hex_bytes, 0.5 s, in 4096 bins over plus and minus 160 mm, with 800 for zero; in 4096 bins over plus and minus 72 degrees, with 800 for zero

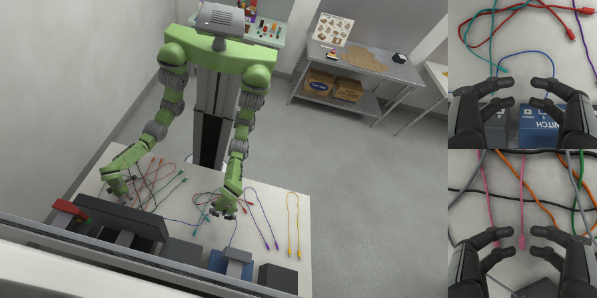R -384 1099 425, -1 100 -1, 64 0 -77, 23, tips 19 -20 130, 18 20 131, -18 19 130, -18 -19 131. L 130 995 318, -1 100 -5, 97 0 -23, 23, tips 18 19 131, 18 -20 130, -18 -20 131, -18 19 130. Base. Camera 1124, 11 81 58, 99 -14 0

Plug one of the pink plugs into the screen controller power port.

8037FA933804805832D0F800800800800800800800800800800800800800800800800800800D1E800800800800800800800800800800800800800800800
